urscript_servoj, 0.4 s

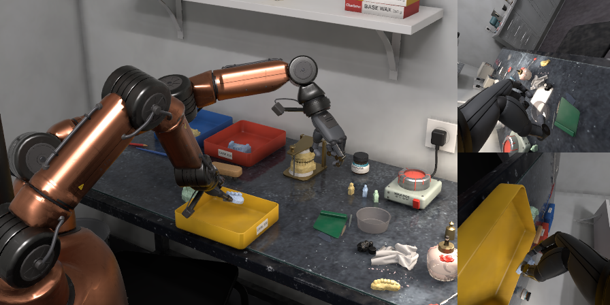R joints -42 59 -4 103 -33 -22 -51, 440 261 74, 67 22 -71, -31 95 0, 8, tips 11 23 104, 14 51 106, 6 38 52, -8 36 47. L joints 19 69 65 31 -54 77 -53, 669 193 175, -1 9 -100, -52 85 9, 25, tips 13 -13 91, 13 -66 91, 6 -37 62, -9 -34 55. Torso joints 21. Camera 254 -1210 881, 12 90 -42, 99 -14 -2
servoj([-0.7386, 1.0293, -0.0710, 1.7974, -0.5798, -0.3923, -0.8927]) # right
rq_move(228) # right
set_thumb([0.011, 0.023, 0.104]) # right
set_index([0.014, 0.051, 0.106]) # right
set_middle([0.006, 0.038, 0.052]) # right
set_ring([-0.008, 0.036, 0.047]) # right
servoj([0.3302, 1.2120, 1.1282, 0.5477, -0.9442, 1.3364, -0.9322]) # left
rq_move(175) # left
set_thumb([0.013, -0.013, 0.091]) # left
set_index([0.013, -0.066, 0.091]) # left
set_middle([0.006, -0.037, 0.062]) # left
set_ring([-0.009, -0.034, 0.055]) # left
set_torso([0.021])

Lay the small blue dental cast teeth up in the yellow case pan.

servoj([-0.7588, 1.1099, -0.1052, 1.7889, -0.5344, -0.4655, -0.9228]) # right
rq_move(255) # right
set_thumb([0.015, 0.036, 0.101]) # right
set_index([0.015, 0.038, 0.101]) # right
set_ring([-0.009, -0.034, 0.054]) # left
